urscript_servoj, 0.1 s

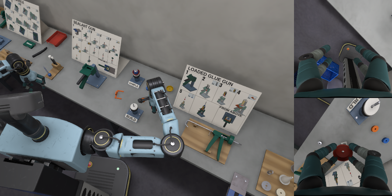R joints 87 92 -85 118 91 -91 1, 377 -404 172, 0 0 -100, 90 43 0, 27, tips 19 -22 130, 19 21 130, -19 22 130, -19 -22 130. L joints 124 73 -122 114 -81 86 -32, 421 327 191, 0 0 -100, 34 -94 0, 59, tips 19 37 131, 19 -38 131, -19 -37 131, -19 37 131. Torso joints 655. Base. Camera -160 -485 1180, 50 12 -86, 15 -99 -5
servoj([1.5098, 1.6097, -1.4789, 2.0600, 1.5872, -1.5912, 0.0105]) # right
rq_move(194) # right
set_thumb([0.019, -0.022, 0.130]) # right
set_index([0.019, 0.021, 0.130]) # right
set_middle([-0.019, 0.022, 0.130]) # right
set_ring([-0.019, -0.022, 0.130]) # right
servoj([2.1582, 1.2817, -2.1347, 1.9902, -1.4197, 1.5095, -0.5645]) # left
rq_move(121) # left
set_thumb([0.019, 0.037, 0.131]) # left
set_index([0.019, -0.038, 0.131]) # left
set_middle([-0.019, -0.037, 0.131]) # left
set_ring([-0.019, 0.037, 0.131]) # left
set_torso([0.655])
set_base([0.000, 0.000, 0.0000])

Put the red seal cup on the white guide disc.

servoj([1.5101, 1.6015, -1.4773, 2.0649, 1.5881, -1.5940, 0.0498]) # right
rq_move(228) # right
set_thumb([0.018, -0.016, 0.129]) # right
set_index([0.020, 0.010, 0.126]) # right
set_middle([-0.018, 0.010, 0.126]) # right
set_ring([-0.018, -0.010, 0.126]) # right
rq_move(122) # left
set_base([0.000, 0.000, -0.0001])
